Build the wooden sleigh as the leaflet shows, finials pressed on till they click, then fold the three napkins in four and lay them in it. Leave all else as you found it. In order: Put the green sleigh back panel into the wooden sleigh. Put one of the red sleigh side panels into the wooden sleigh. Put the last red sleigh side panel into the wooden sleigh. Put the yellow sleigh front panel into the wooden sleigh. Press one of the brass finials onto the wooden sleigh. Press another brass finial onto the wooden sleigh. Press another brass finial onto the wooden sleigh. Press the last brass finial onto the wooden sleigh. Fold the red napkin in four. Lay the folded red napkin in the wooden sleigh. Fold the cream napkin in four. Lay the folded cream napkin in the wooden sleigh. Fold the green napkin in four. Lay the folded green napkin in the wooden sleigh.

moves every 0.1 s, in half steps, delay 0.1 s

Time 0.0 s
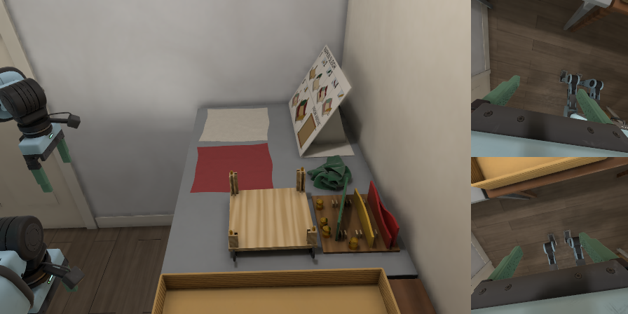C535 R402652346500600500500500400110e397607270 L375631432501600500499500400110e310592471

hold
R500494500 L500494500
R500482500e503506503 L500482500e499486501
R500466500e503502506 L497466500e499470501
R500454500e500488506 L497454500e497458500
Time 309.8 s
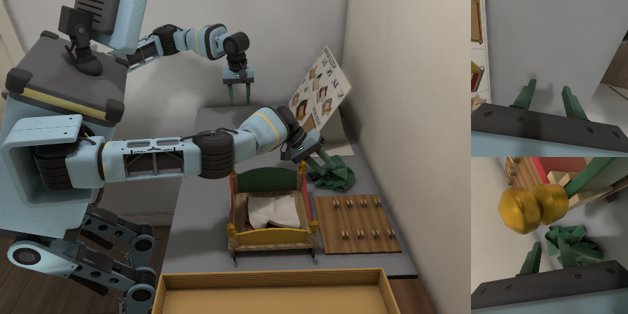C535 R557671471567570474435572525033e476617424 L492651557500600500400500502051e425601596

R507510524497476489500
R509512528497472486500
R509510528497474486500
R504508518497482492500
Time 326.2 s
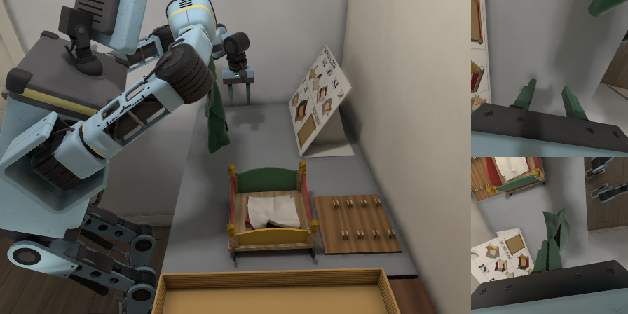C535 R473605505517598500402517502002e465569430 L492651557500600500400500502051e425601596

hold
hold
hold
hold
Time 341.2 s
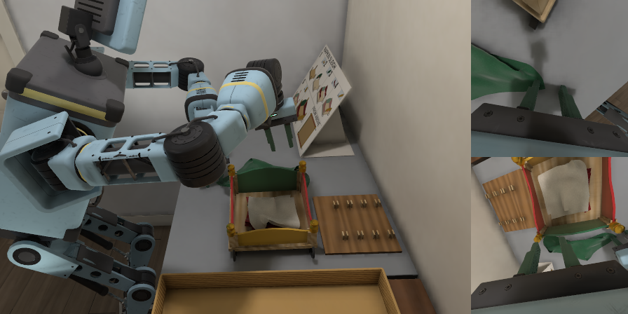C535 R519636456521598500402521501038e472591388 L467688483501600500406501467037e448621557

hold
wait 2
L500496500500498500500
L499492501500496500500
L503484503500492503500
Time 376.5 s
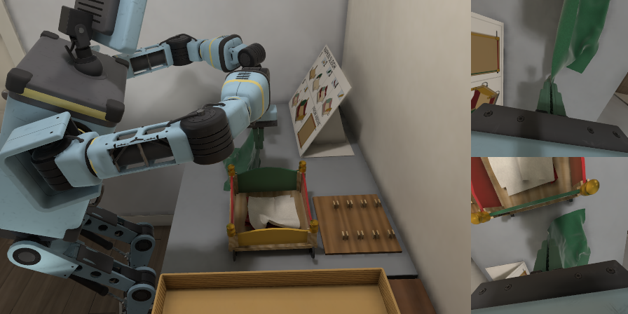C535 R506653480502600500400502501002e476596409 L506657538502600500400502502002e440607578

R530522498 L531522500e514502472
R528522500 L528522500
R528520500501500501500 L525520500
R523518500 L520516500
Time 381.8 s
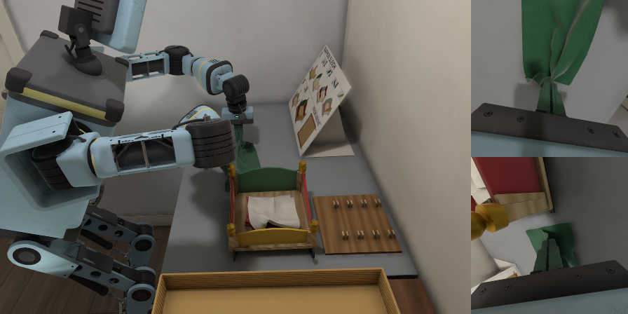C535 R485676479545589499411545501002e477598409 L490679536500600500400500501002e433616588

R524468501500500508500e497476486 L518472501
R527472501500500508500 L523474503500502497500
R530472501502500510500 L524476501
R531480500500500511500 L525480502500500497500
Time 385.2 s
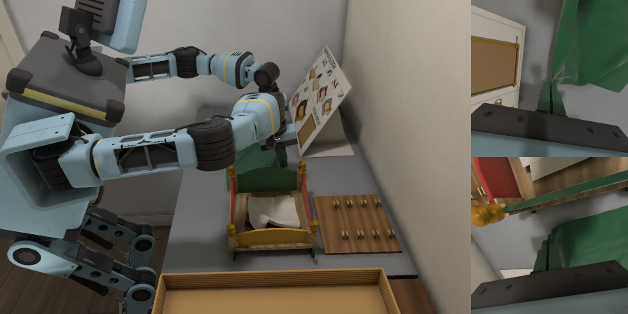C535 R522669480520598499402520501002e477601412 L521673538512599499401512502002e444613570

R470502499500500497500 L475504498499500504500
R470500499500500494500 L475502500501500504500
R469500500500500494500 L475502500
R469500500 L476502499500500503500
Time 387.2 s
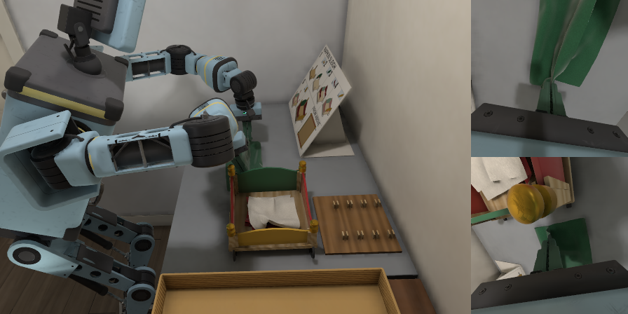C535 R491675479542591499409542501002e476598408 L496679537503600500400503501002e435617585

R476518499500500494500 L482514499500502503500
R479518499498500493500 L482514499
R477518500498500493500 L482514499500500503500
R479520499500500494500 L482516499
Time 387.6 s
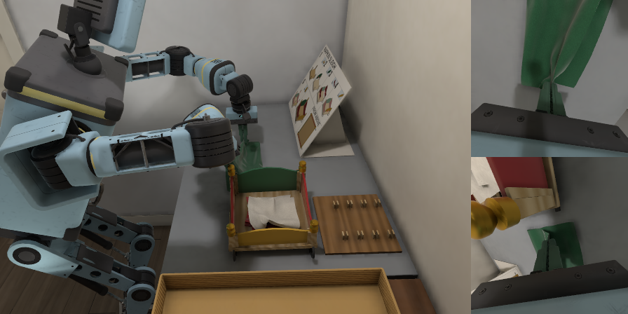C535 R486679479546589499411546501002e477600411 L492682537501600500400501502002e433619587

R480518500501500496500 L484516499
R486514500501500496500 L487512499
R490512499 L492508500
R496506499499500499500
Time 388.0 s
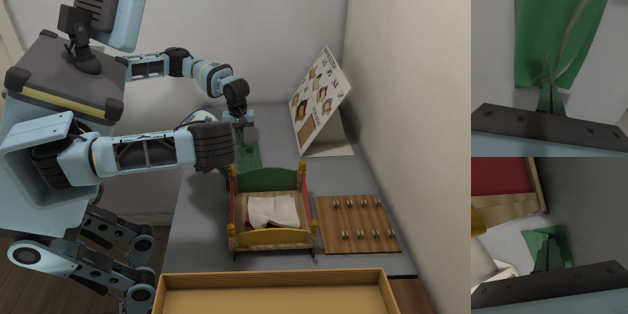C535 R482682479549587499413549502002e477603413 L489685537500600500400500502002e432620588

hold
R500500500
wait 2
L500502500
hold
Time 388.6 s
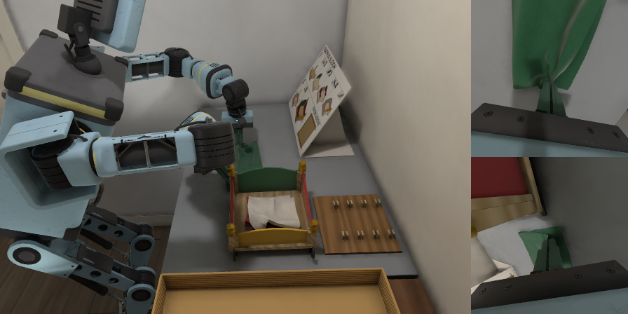C535 R482683479549587499413549502002e477603413 L489685537500600500400500502002e432620588

L500504500
hold
L500504500
hold
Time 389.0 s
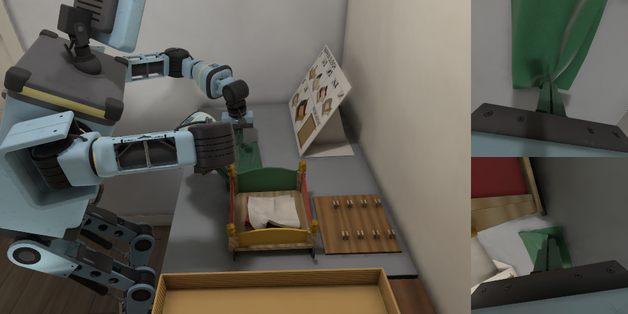C535 R482683479549587499413549502002e477603413 L489686537500600500400500502002e432620588

L500504500
L500504500
L500504500
L499504499500500500510
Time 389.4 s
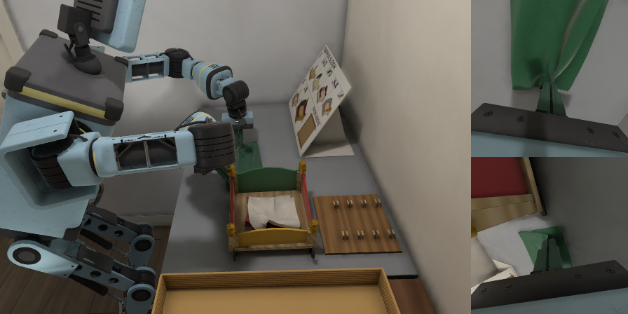C535 R482683479549587499413549502002e477603413 L489687537500600500400500502002e432621588

L494502500
L492500500500500500507
L490500502
L492498500500500500507
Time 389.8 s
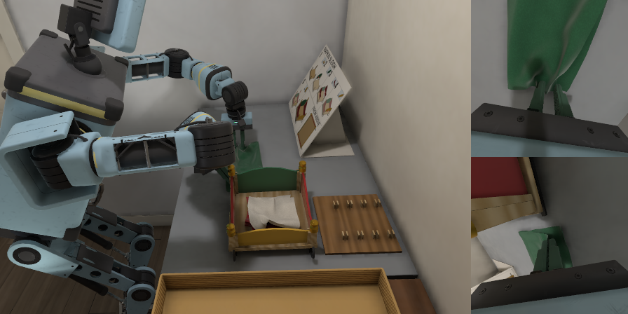C535 R482683479549587499413549502002e477603413 L487687537500600500400500502019e431621589

L492500500
L492502500500500500507
L492504500
L492502500500500500507
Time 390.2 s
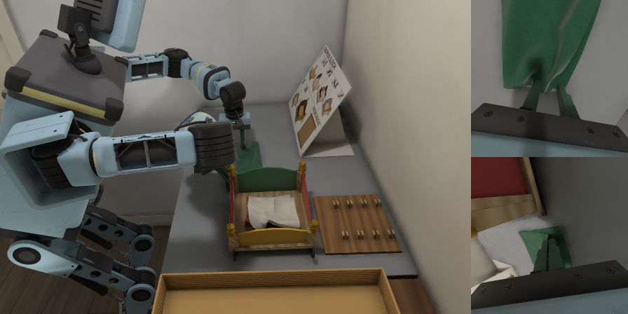C535 R482683479549587499413549502002e477603413 L486687537500600500400500502033e430621590

L492502500
L493504502
hold
hold
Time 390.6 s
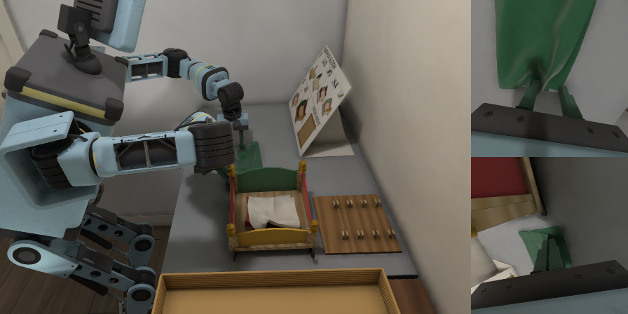C535 R482683479549587499413549502002e477603413 L484688537500600500400500502040e429622590

hold
L499500499
hold
R500500500500500500520 L500500500
hold
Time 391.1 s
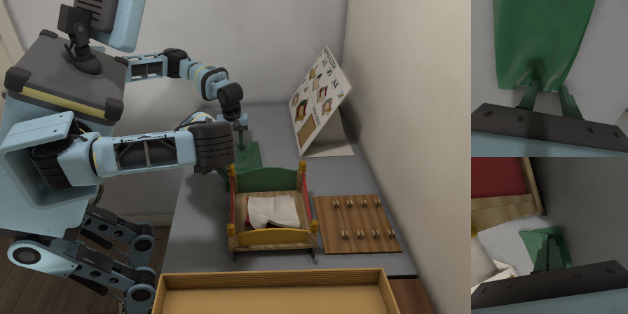C535 R482683479549587499413549502004e477603413 L484688537500600500400500502040e429622590

hold
hold
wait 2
R493490502 L500496500
R486478503500498503503e499480504 L500490500
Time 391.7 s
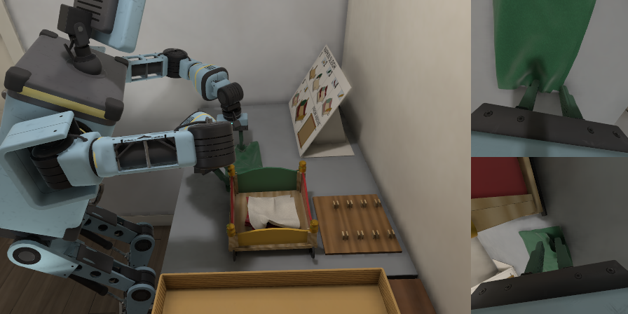C535 R482683479549587499413549502022e477603413 L484688537500600500400500502040e430621590

R479464505500496506500 L501482501
R473454507499492507505 L500478503
R480452514497482509500 L500472503
R490462519497474511505 L499474501
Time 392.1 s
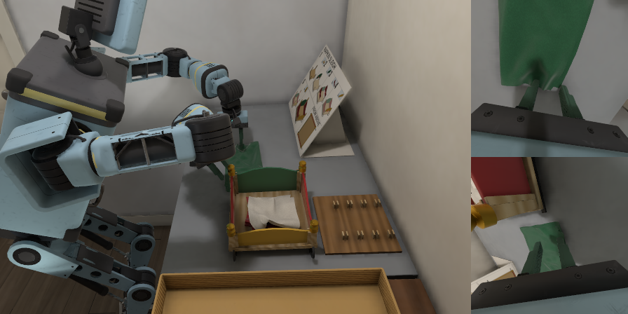C535 R477675481546589501411546497029e476596412 L484684537500600500400500502040e429620591

R502470521496472513500 L501474501
R507476521496470513504 L501474504
R510480521497470511500 L502474507
R510480521497470511504 L502474507
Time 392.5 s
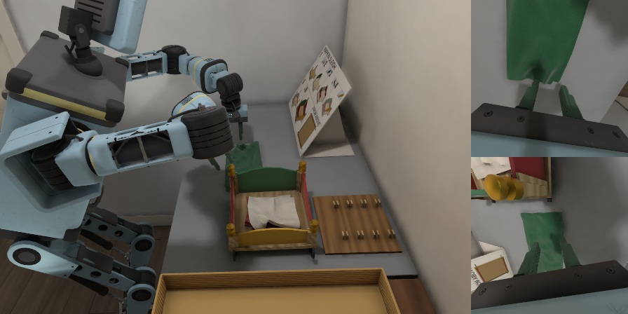C535 R477668485537593507410538476038e476593410 L484678538500600500400500502040e429618592

R510480521496470513500 L503474508
R507480521496470513504 L503474511500500500503
R507480521497470511500 L504476513
R509480520496470510504e499492501 L504476513
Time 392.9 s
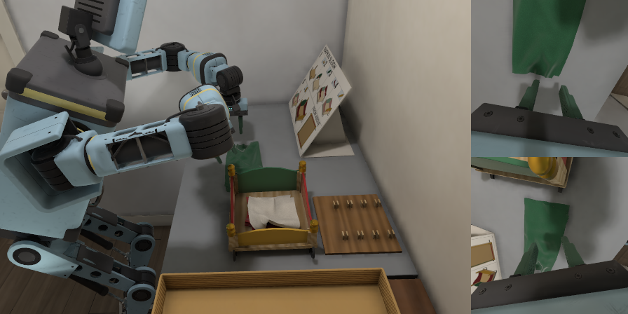C535 R479664490526596512415529456046e476592409 L485672540500600500400500502040e428615593

R512484520496470510500e499492507 L506476514
R510488521494470511505 L506478514500500500504
R512492520494470509500 L506478514
R512498517494468506504 L504480515
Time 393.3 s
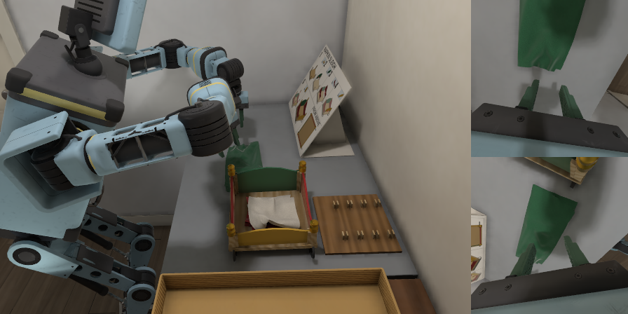C535 R481661494516598513425521437055e476592411 L486668543500600500400500502044e428613594

R512502517493468504500 L506478517
R513504518493468504504 L507480518
R513504518493468504500 L507480518
R514506517494468503505 L506480517500500500503
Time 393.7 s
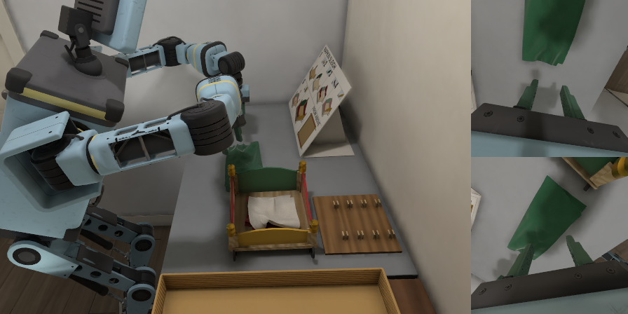C535 R484661498510599511442515420063e476594416 L487663547500600500400500502044e427611595

R514506517493470502500 L506480517e496482504
R513504518493470502504 L506480517
R513504518493468504500 L506478517
R514506517493468504504 L506480517
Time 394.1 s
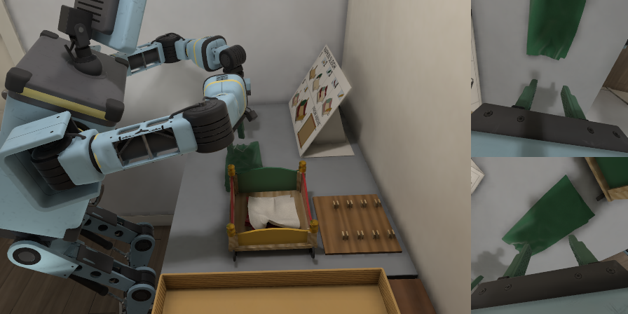C535 R487662501506600508462509408072e476596422 L488659550500600500400500502047e426608596

R514506517494470503500 L507478515
R513504515494470503504 L507480515500500500503
R513504515493470502500 L506480517
R513504515493472502500 L504482515
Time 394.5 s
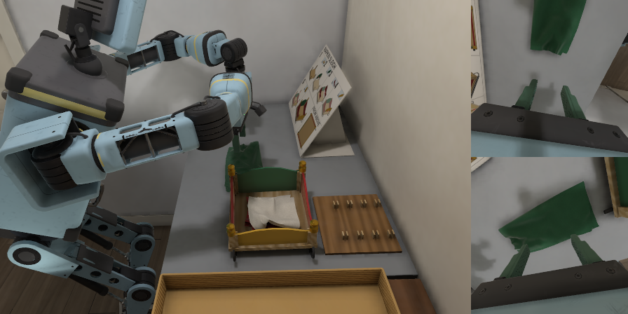C535 R490663505502600504484504401080e475599428 L490654554500600500400500502050e426606596

R510504513494478503500 L504486513
R507502507497486503500 L503490508
R504500504499492501500
R501500501500498500503
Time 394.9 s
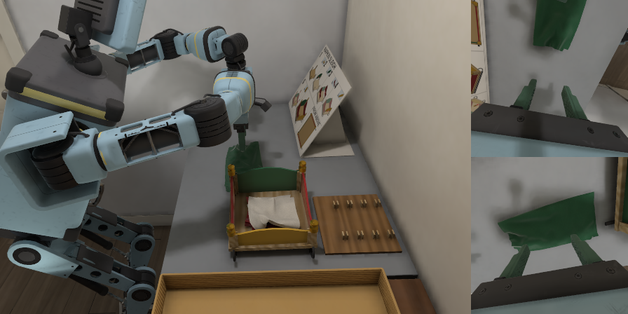C535 R492664507499600500498500400080e474600432 L490651556500600499400500502050e425605597

hold
hold
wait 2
R500508500
R499516499
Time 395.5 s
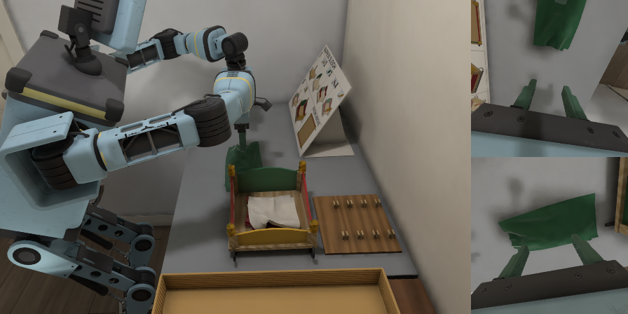C535 R492664507500600500498500400083e474600432 L490651556500600500400500502050e425605597

R497528500
R497536500499500499500
R497542500 L501500501
R499542499
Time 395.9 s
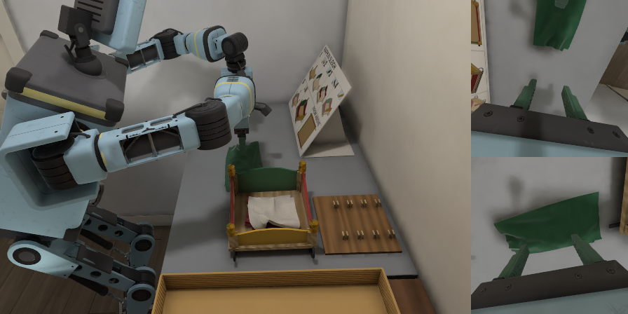C535 R491670507500600500498500400083e474604433 L490651556500600500400500502050e425605597

R499544499
R499544499
R497544500
R499540501
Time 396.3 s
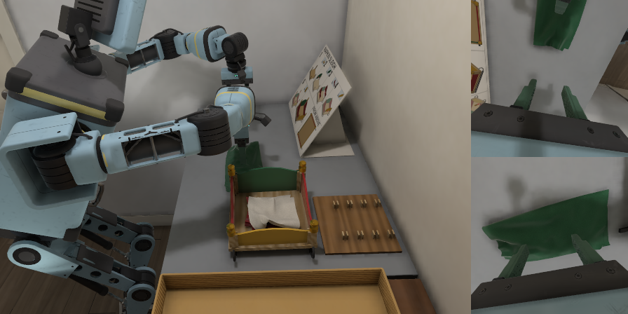C535 R491680507500600500498500400083e474609434 L491651556500600500400500502050e425605596

R500530500
R499520499
R499510499
hold
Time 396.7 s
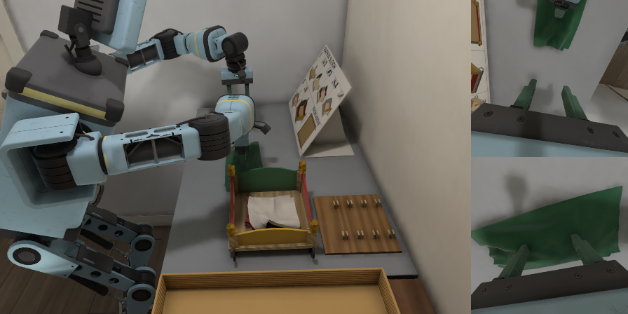C535 R491685507500600500498500400083e474612434 L491651556500600500400500502050e425605596

hold
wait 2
R500502500
R500504500
R500508500
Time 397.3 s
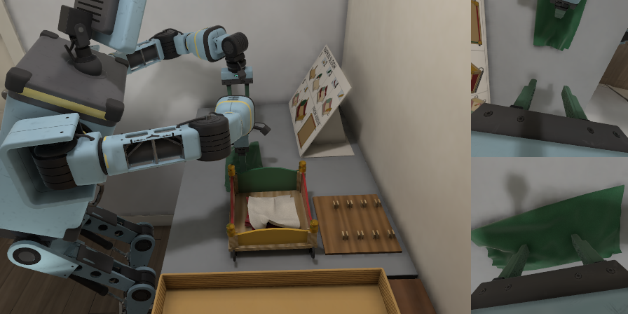C535 R491686507500600500498500400083e474612434 L491651556500600500400500502050e425605596

R500508500
R500508500
R500508500
R500508500
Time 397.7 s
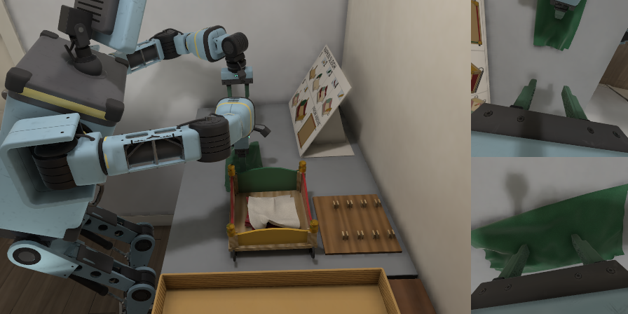C535 R491688507500600500498500400083e474613434 L491651556500600500400500502050e425605596

R500508500500500500497
R501510499500500500496
hold
R501508499497500500492
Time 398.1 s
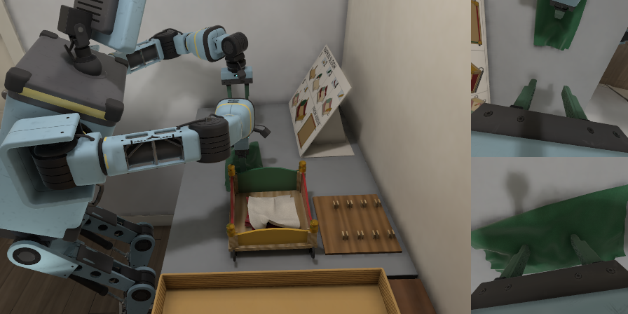C535 R491688507500600500498500400079e474613434 L490651556500600500400500502050e425605597

hold
hold
R500508497500500500503
R500508497500500500491
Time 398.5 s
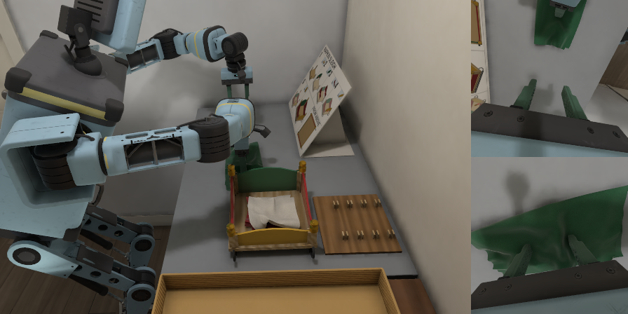C535 R491688507500600501499501400073e474613434 L490651556500600500400500502050e425605596

R500508497497500500490
R501508499497500500490
hold
R499508499500500500492
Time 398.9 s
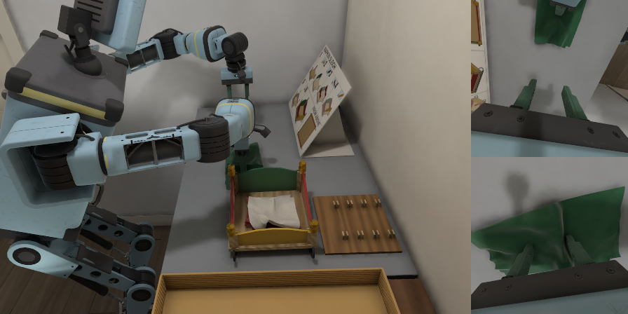C535 R491688507501600500499500400063e474613434 L490651556500600500400500502050e425605596

hold
hold
hold
R500508497499500501490
R500508497499500501490
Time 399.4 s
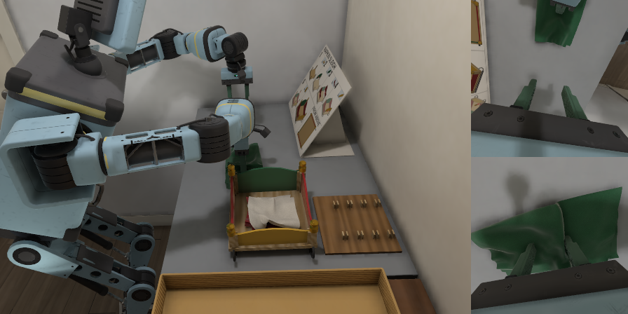C535 R491688507501600500499500400048e474613434 L490651556500600500400500502050e425605596

R500508500499500501504
hold
R500508497499500499494
R500508497499500499490
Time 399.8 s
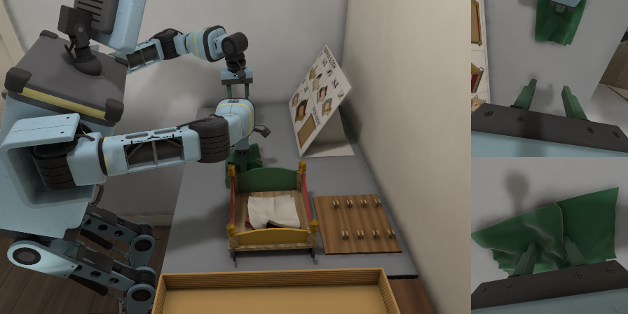C535 R491688507500600500499500400049e474613434 L490651556500600500400500502050e425605596

R499508499499500501490
hold
R500508497499500501490
R500508497499500499490
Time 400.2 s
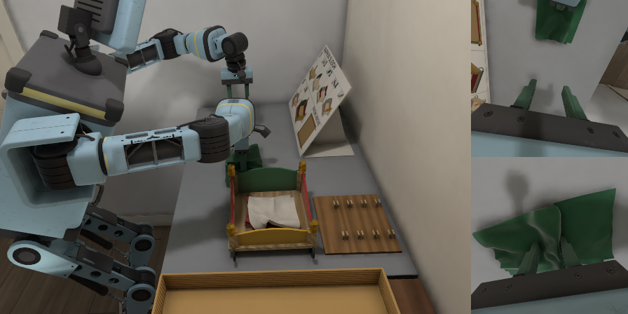C535 R491688507500600500499500400032e474614434 L490651556500600500400500502050e425605596

R500508497499500499504
hold
R500508500499500501490
R500508500499500501490
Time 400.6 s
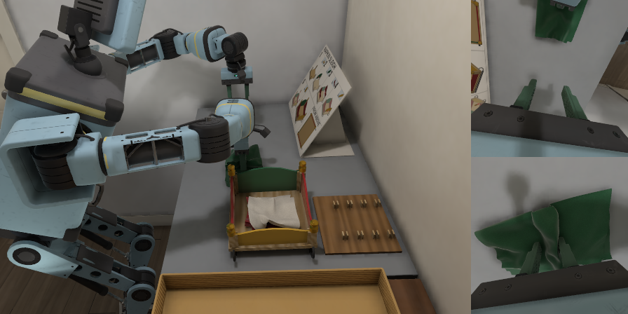C535 R491688507501600500499500400032e474613434 L490651556500600500400500502050e425605596

hold
hold
R500508497500500500490
R500508497499500501490
